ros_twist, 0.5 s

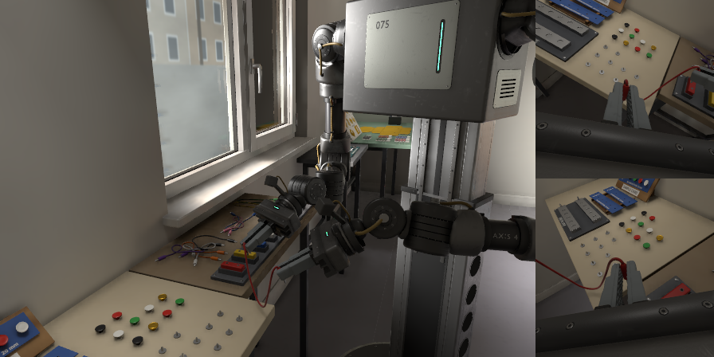R 460 -161 859, 90 1 -44, 4 -100 7, 8. L 491 3 875, 64 -57 -51, -65 -76 2, 8. Base. Camera 897 482 1235, -59 -76 -27, -79 62 -2

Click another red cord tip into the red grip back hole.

right_twist: {linear: {x: -0.001, y: -0.102, z: -0.050}, angular: {x: -0.01, y: -0.38, z: -0.62}}
right_gripper: {position: 0.000}
left_twist: {linear: {x: 0.056, y: -0.172, z: -0.031}, angular: {x: -0.22, y: -0.21, z: -0.58}}
left_gripper: {position: 0.000}
cmd_vel: {linear: {x: 0.000, y: 0.000}, angular: {z: 0.000}}
